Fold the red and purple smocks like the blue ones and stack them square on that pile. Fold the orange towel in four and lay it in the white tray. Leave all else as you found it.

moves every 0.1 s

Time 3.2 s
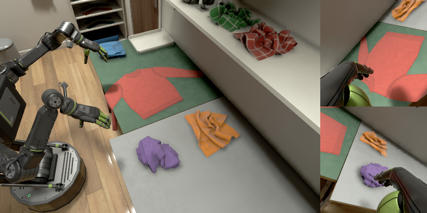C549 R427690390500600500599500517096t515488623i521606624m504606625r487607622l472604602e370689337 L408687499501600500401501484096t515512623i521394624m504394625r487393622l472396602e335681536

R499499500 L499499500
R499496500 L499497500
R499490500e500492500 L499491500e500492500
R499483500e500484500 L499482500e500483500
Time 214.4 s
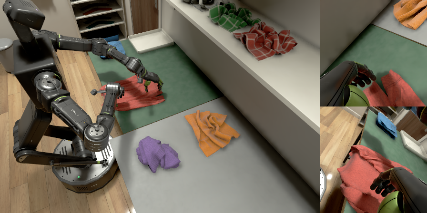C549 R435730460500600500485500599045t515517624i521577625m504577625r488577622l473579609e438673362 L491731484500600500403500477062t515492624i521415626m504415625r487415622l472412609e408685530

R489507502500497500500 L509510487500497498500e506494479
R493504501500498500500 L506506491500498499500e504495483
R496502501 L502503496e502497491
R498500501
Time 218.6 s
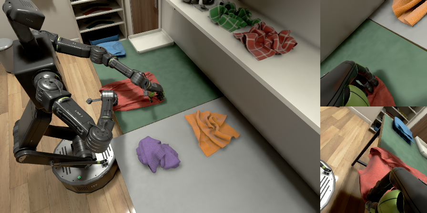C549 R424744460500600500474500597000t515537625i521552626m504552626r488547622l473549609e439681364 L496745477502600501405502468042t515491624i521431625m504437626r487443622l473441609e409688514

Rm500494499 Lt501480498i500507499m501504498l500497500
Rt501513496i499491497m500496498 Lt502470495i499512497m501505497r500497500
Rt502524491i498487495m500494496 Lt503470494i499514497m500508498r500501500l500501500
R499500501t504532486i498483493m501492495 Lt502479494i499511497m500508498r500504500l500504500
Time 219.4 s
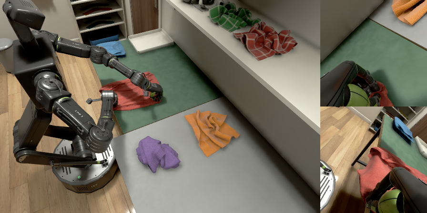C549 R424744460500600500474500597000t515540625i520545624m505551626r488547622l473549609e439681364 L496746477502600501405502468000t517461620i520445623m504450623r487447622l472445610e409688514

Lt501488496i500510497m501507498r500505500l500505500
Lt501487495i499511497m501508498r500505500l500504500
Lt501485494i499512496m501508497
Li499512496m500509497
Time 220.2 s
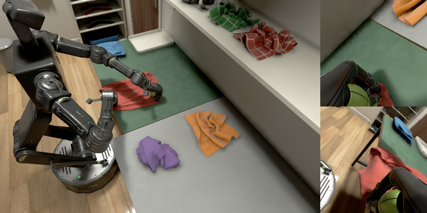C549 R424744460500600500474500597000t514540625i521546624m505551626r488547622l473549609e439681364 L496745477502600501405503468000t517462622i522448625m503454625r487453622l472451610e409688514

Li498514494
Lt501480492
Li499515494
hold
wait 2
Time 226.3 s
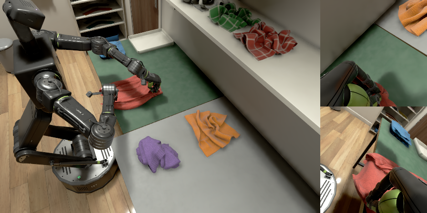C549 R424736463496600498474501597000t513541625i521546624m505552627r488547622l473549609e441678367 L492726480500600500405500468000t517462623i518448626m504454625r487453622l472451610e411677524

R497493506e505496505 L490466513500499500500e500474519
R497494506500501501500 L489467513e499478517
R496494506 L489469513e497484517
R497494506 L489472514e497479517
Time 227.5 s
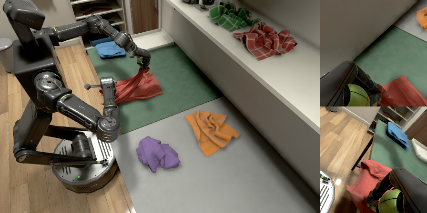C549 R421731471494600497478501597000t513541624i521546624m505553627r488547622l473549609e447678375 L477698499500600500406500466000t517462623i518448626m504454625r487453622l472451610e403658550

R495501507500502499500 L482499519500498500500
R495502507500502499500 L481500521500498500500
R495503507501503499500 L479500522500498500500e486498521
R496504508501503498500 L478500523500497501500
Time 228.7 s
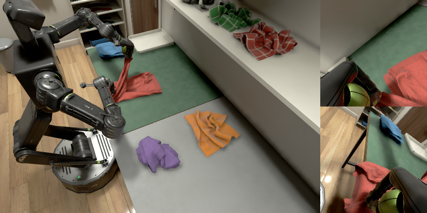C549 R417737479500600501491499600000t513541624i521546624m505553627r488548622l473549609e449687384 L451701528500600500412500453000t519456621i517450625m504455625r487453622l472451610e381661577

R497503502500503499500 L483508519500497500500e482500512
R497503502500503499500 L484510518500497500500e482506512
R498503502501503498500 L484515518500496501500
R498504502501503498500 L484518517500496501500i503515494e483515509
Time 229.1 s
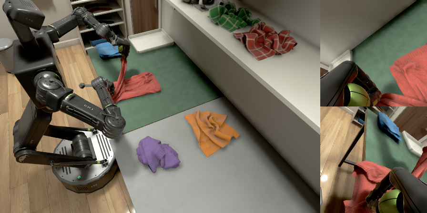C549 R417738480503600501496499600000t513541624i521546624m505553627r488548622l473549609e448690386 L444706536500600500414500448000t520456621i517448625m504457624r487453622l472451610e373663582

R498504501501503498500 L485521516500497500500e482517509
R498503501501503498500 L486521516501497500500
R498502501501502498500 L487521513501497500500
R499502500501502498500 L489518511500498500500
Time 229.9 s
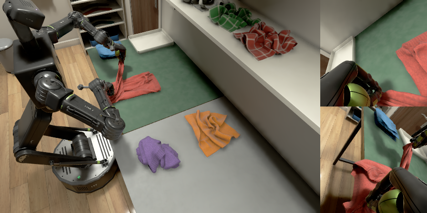C549 R416741481506600503502497600000t513541624i521546624m505553627r488548622l473549609e447694387 L436720546500600500418500443000t520456621i522448626m504459623r487453622l472451610e361672587

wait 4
L500499499
hold
hold
L499499499
hold
L500498499
L504496496
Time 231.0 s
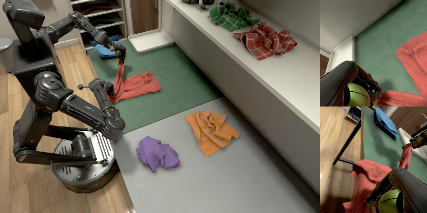C549 R416741481506600503502497600000t513541624i521546624m505553627r488548622l473549609e447694387 L436720546500600500418500443000t520456621i522448626m504459623r487453622l472451610e362672587

L509494493500501500500
L514492490500503500500
L518490487500504500500
L519491486500504500500
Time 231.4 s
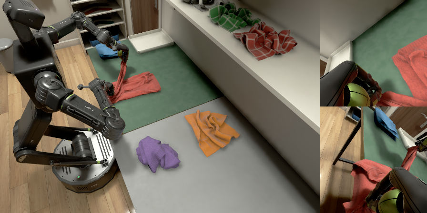C549 R416741481506600503502497600000t513541624i521546624m505553627r488548622l473549609e447694387 L442717542500600500416500446000t520456621i522448626m504459623r487453622l472451610e368671585

L518493486500503500500
L518494486500503499500e518495490
L518495486500503499500
L518496486500503499500
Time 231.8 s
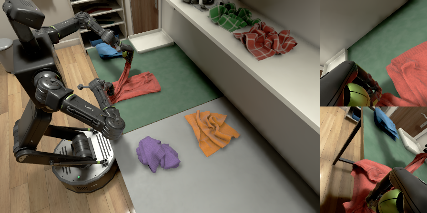C549 R416741481506600503502497600000t513541624i521546624m505553627r488548622l473549609e447694387 L450715536500600500413500450000t520456621i522448626m504459623r487453622l472451610e376669580

L517498486
L517498487500502500500
L517499486500502500500
L517501486500502499500
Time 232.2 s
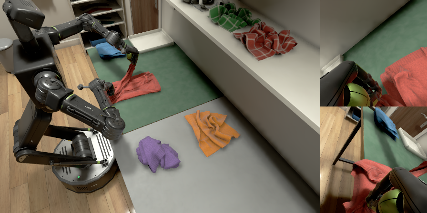C549 R416741481506600503502497600000t513541624i521546624m505553627r488548622l473549609e447694387 L458715530500600500412500453000t520456621i522448626m504459623r487453622l472451610e384670574

L517503486500502499500
L516506486500502500500
L516508486500502500500
L516510486e514503485
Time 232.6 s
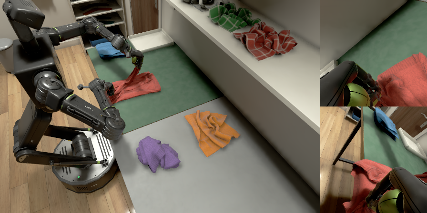C549 R416741481506600503502497600000t513541624i521546624m505553627r488548622l473549609e447694387 L466718523500600500410499456000t520456621i522448626m504459623r487453622l472451610e390671568

L516512486500501499500e514503484
L515513486500502499500
L514514487
L512515488
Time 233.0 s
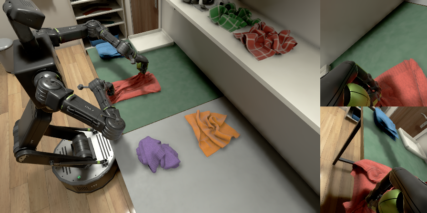C549 R416741481506600503502497600000t513541624i521546624m505553627r488548622l473549609e447694387 L474724517500600500409500457000t520456621i522448626m504459623r487453622l472451610e396674561

L511514489
L511514490
L510516491
L509517491
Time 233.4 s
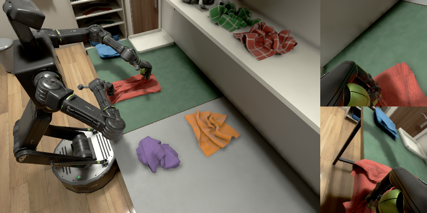C549 R416741481506600503502497600000t513541624i521546624m505553627r488548622l473549609e447694387 L479731512500600500410500457000t520456621i522448626m504459623r487453622l472451610e400678554

L507518491
L506518493
L505516495
L503512496
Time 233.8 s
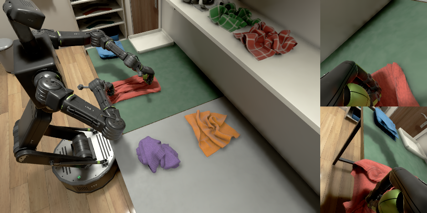C549 R416741481506600503502497600000t513541624i521546624m505553627r488548622l473549609e447694387 L482739509500600500410500457000t520456621i522448626m504459623r487453622l472451610e402682549

L502507498
L500503499
hold
hold
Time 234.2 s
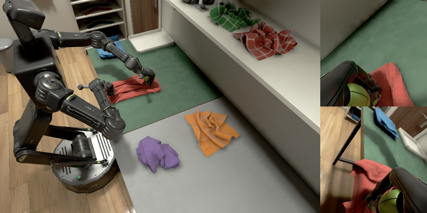C549 R416741481506600503502497600000t513541624i521546624m505553627r488548622l473549609e447694387 L483742508500600500410500457000t520456621i522448626m504459623r487453622l472451610e402684548

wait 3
L499499501
hold
hold
L498499501
Le502495500
hold
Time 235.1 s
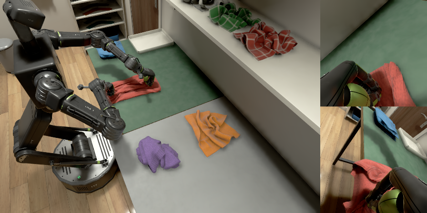C549 R416741481506600503502497600000t513541624i521546624m505553627r488548622l473549609e447694387 L483742509500600500410500457000t520456621i522448626m504459623r487453622l472451610e402683548

R499499500
hold
hold
R499501500 L499502500
R499502500 L500505500501500499500
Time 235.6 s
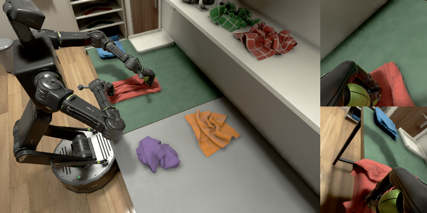C549 R416741481506600503502497600000t513541624i521546624m505553627r488548622l473549609e447694387 L483743508500600500410500457000t520456621i522448626m504459623r487453622l472451610e402683548

R499503500 L500507499
R499503501 L499506499501500499500
L499503500
hold
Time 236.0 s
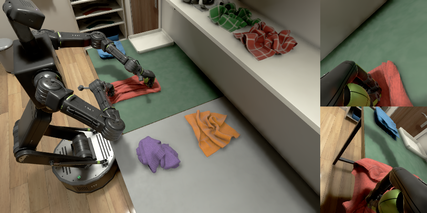C549 R416742481506600503502497600000t513541624i521546624m505553627r488548622l473549609e447695387 L484745508501600501410502457000t520456621i522448626m504459622r487454622l472451610e402684547

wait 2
R499499500
Rt505522490i499492496m499492495r500502500l499502500 L500501501t497490496i498511496m500496501r499495501l499497501
Rt503506497i500507502m499503498r499509500l497510501 L501501502t496509501i499493500m499483503r499482502l497486502
R499499501t503488500i501517502m499511498r499521502l499518501 L502501502t495528504i499474501m499464505r499466502l498473501
Rt503482501i501519501m500513499r500516500l500517500 L502501502t495532503i500470500m500463503r499470499l501472499
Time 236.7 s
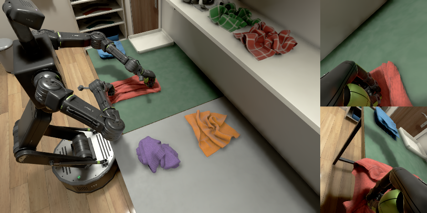C549 R416742481506600503502497600000t514542623i521553626m504557625r487557622l471559610e447695387 L484745508501600501410502457006t517465623i521443626m504445624r486437624l469437612e402684546

Rt502480501i500520500m500514499r501509499l501510499 L502501503t498526501i499471499m501470500r502478497l502481498
R499500501t500490500i500510499m500508500r501505499l501506499 L502502503t499516499i499478497m501476498r502487496l501489498
Rt500497500i500503499m500503500 L502501502t499510499i499485497m501482499r501496499l502494499
R498499501i500499500 L501500502t499508499i499491498m500487499r500500501
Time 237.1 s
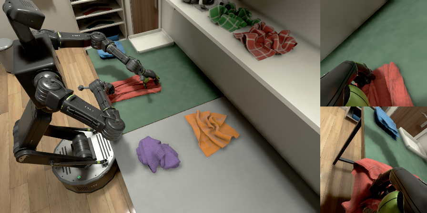C549 R416743481506600503502497600031t515524624i521570625m504570625r488569622l472571609e447695387 L486745509501600501410502457064t515490624i521410624m505413623r488413620l471415609e403684546

Rl500501500 L501500502i500503501m500493501r500503501
L501500502t500498500m499495501r500503501l500501500
R499499501 L501500502t501484500i501511502m499504502r500502500
L502500502t502474498i500513501m500508501
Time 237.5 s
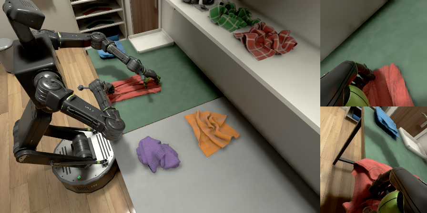C549 R416742481506600503502497600031t515524624i521569626m504570625r488569622l473572609e447695387 L487745510501600501410502457064t515490624i521414625m504408624r488417622l472415609e403684545

R499499501 L502500502t502471496i500514500m500510501
L502500502t501481497i500511499m500509500r500503500l500503500
R498499501 L501500502t500493499m500509500r500507500l500507500
R498499501 L501500502t500501501m500508500r500509500l500508500
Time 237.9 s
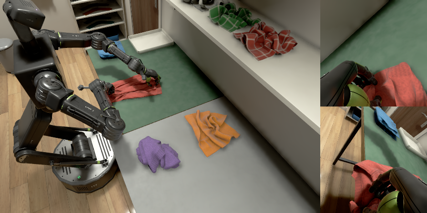C549 R416742481506600503502497600031t515524624i521569626m504570625r488569622l473572609e447695387 L488745510502600501410502457028t516466621i521428625m504416625r488420622l472419609e403684544

L501500502499500500500t499504501m500507500r500507500l500507500
R499499501 L501500501t499504501i500499500r500505500
L501501501t500504501i500499501l500503500
R499499501 L501501501t500503501i500498501
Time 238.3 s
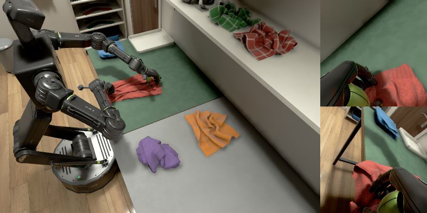C549 R416742482506600503502497600031t515524624i521569626m504570625r488569622l473572609e447695388 L489745511502600501410502457032t515472623i521428625m504421625r488428622l472426609e403684544

L500500501t500502501r500501500
R499500501 Lr500501500l500501500
Lt500501500
Lr500501500l500501500
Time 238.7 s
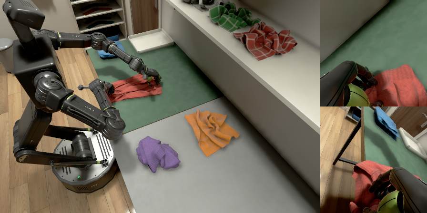C549 R416743482506600503502497600031t515524624i521569626m504570625r488569622l473572609e447695388 L490745511502600501410502457034t515474624i521428625m504423625r488429622l472427609e404684544

hold
R499496500500499500500t500492500i500508500m500508500r500509500l500509500 L498497500t500501500
R500489501498496502500t500484500i500516500m500516500r500516500l500514500e507486504 L498489500t500506501i500495501m500498501r500495500l500495501
R501481502496494503500r500513500e512478507 L499478501499500501500t500513501i500490501m500494501r500488500l500490501
R503474502495494504500r500508500 L499469502t500515500i500489500m500492500r500486500l501488500
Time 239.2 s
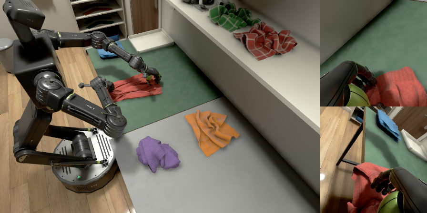C549 R416738482504600500497500600057t515511625i521583626m504583625r488583622l472584610e450690389 L490740511501600500410501457044t515480625i521423626m504420625r488424622l472422610e404682545

R506471501496495503500l500503500 L496466504500501501500t500511500i500492499r500490500l501493499
R510473499499499502500l500503500 L489469509500503500500l500494499
R514477498502503501500 L481475514500505499500
R519479496503506500500 L473478520501508498500t500501500e479487538
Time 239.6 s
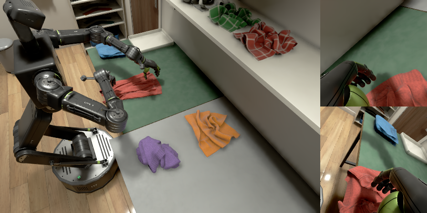C549 R421727481500600499494501600062t515508624i521585626m504586625r488586622l472588609e452681388 L485727515501600500408501461061t515491625i521415625m504414625r488415622l472412609e401676553

R523481495504509500500 L466480525501510498500
R526483495505511500500 L462483527500511498500
R526486495505511499500 L461485525500511497500
R525488496504511499500 L464488521500510497500
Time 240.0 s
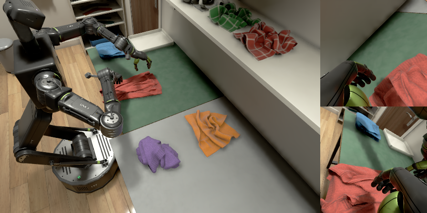C549 R432720479501600506510494599062t515508624i521585626m504586625r488586622l473588609e449677379 L470720526507600502403507477062t515492625i521415625m504414625r488415622l472412609e386672572

R523489497504511499500 L468490517500508497500
R522490498504511499500 L472491512500506497500
R521491499504511499500 L474491509501505497500e474494517
R521492499504511499500 L475492508501504497500
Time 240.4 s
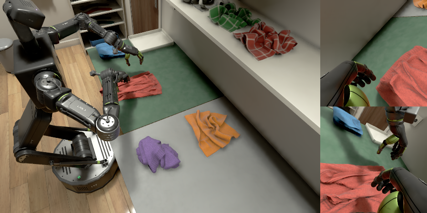C549 R443716479503599511526488596062t515508624i521585626m504586625r488586622l473588609e447676374 L458716532512599502402512487062t515492625i521415625m504414625r488415622l472412609e373671582

R519493500504512498500 L476492508500504497500
R519493500504513498500 L477493506500504496500
R519493501504513498500 L477493505500503496500
R519494501504513498500 L478495504500503496500
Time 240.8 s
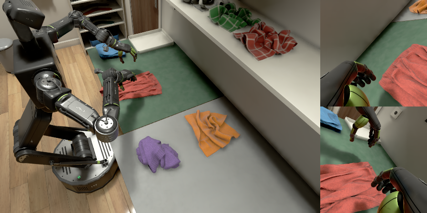C549 R452713479508598517544482588062t515508624i521585626m504586625r488586622l473588609e446676373 L448713535518598502402518492062t515492625i521415625m504414625r488415622l472412609e361670588

R518495502504513497500 L479496502500502496500
R516497502503513497500e503503505 L482497500500501496500
R513498502503511498500e503502506 L485498499500501497500
R509498501502508498500 L489498498500501498500
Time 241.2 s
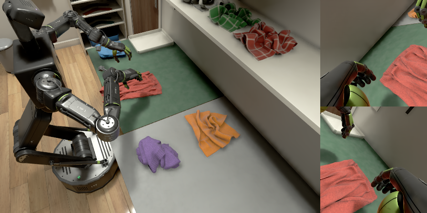C549 R460711480515597520559475577062t515508624i521585626m504586625r488586622l473588609e447678375 L440711535524597501403524495062t515492625i521415625m504414625r488415622l472412609e352671590

R505499501501505499500 L493498498500500498500
R502499500501503499500 L497499499
hold
hold
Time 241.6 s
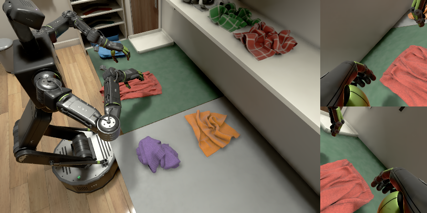C549 R462711480517596520562474574062t515508624i521585626m504586625r488586622l473588609e447679376 L439711535526597501404526495062t515492625i521415625m504414625r488415622l472412609e351672591

hold
R499499500
hold
L499499499
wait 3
B495500500
B484500500
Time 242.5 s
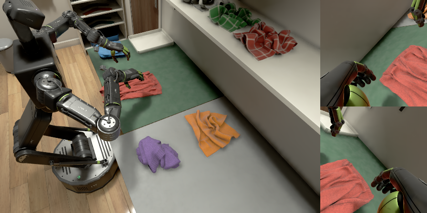C549 R461712480517596520562474574062t515508624i521585626m504586625r488586622l473588609e446679376 L439712535526597501404526495062t515492625i521415625m504414625r488415622l472412609e350672590

B471499500
B458499500
B448499500
R498498498500500500500 B442499500
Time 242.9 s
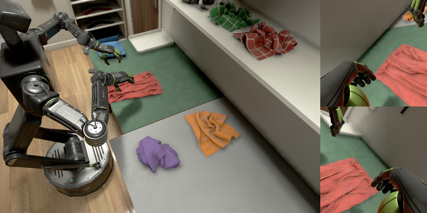C549 R445711472517596520562474574062t515508624i521585626m504586625r488586622l473588609e431679368 L423711527526597501404526495062t515492625i521415625m504414625r488415622l472412609e335672583

B440499501
R502501501 B441500501
B447500500
B455499500
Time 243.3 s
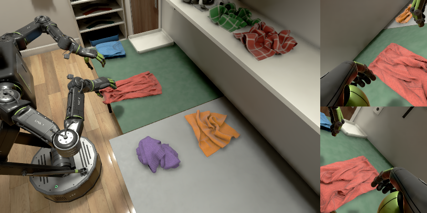C549 R422711461517596520562474574062t515508624i521585626m504586625r488586622l473588609e408679357 L399711516526596502404526494062t515492625i521415625m504414625r488415622l472412609e312672572

R501500501 B466499500
B479500500
B492500500
L504502502
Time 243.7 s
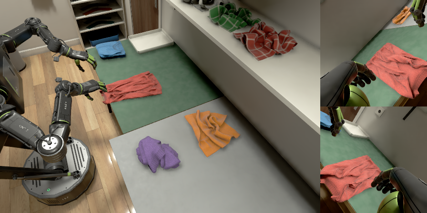C549 R412711457517596520562473574062t515508624i521585626m504586625r488586622l473588609e399679353 L389711511526596502404526494062t515492625i521415625m504414625r488415622l472412609e302672567

hold
hold
hold
hold
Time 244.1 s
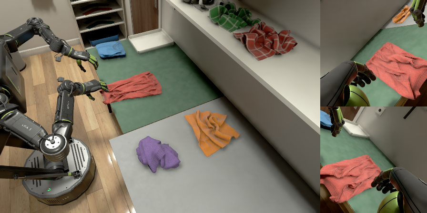C549 R413712457517597520562474574062t515508624i521585626m504586625r488586622l473588609e399679353 L391712512526597501404526494062t515492625i521415625m504414625r488415622l472412609e303672567

hold
hold
hold
hold
